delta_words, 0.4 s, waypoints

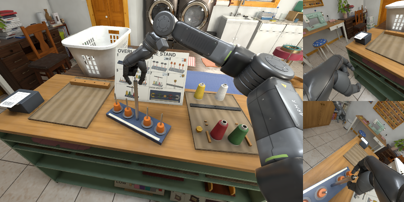R -55 285 442, 0 100 0, -100 0 -3, 13, tips 15 27 125, 16 67 125, 7 44 74, -10 41 66, -21 39 60. L -523 405 169, 29 88 37, 79 0 -62, 26, tips 15 -19 124, 15 -75 126, 7 -43 74, -10 -41 66, -21 -39 60. Base. Head -22 36. Camera 1337, 2 66 75, 100 -3 0

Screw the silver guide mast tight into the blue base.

R down 6 tipaway 0 open 1t500500500i500500500m500500500r500499500l500500500 L right 0 tipaway 0 open 1t500500500i500500500m500500499r500500500l500500500 B500500500 E503500
